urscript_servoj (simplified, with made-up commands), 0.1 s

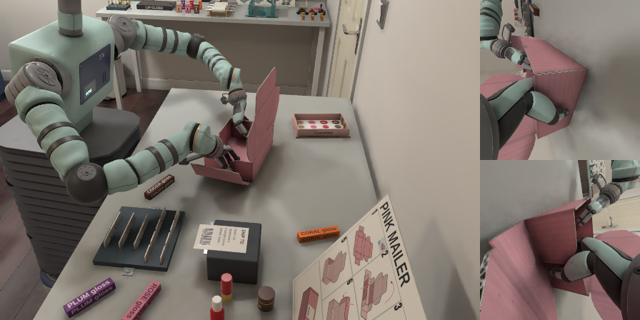R joints 57 49 -48 101 78 -58 -24, 571 -102 24, 50 -5 -87, 8 100 -1, 0, tips 13 32 104, 18 46 106, 2 45 106. L joints 62 56 -57 101 80 -45 -41, 582 121 27, 63 1 -77, 8 99 8, 4, tips 12 -33 103, 17 -49 104, 3 -50 103. Torso joints 183. Base. Camera 771 -1044 726, -16 81 -56, 98 20 1
right: servoj([1.0009, 0.8591, -0.8393, 1.7715, 1.3535, -1.0082, -0.4105])
right: rq_move(254)
right: set_thumb([0.013, 0.032, 0.104])
right: set_index([0.018, 0.046, 0.106])
right: set_middle([0.002, 0.045, 0.106])
left: servoj([1.0826, 0.9814, -0.9974, 1.7696, 1.3981, -0.7867, -0.7195])
left: rq_move(243)
left: set_thumb([0.012, -0.033, 0.103])
left: set_index([0.017, -0.049, 0.104])
left: set_middle([0.003, -0.050, 0.103])
set_torso([0.183])
set_base([0.000, 0.000, 0.0000])

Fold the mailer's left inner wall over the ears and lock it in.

right: servoj([1.0855, 0.8783, -0.8432, 1.7172, 1.5691, -1.0890, -0.4121])
right: rq_move(255)
right: set_thumb([0.013, 0.034, 0.104])
right: set_middle([0.002, 0.045, 0.105])
left: servoj([1.0754, 0.9694, -1.0029, 1.7516, 1.3910, -0.7767, -0.7369])
left: rq_move(254)
left: set_thumb([0.016, -0.055, 0.093])
left: set_index([0.017, -0.034, 0.098])
left: set_middle([0.004, -0.045, 0.102])
set_base([0.000, 0.000, 0.0001])
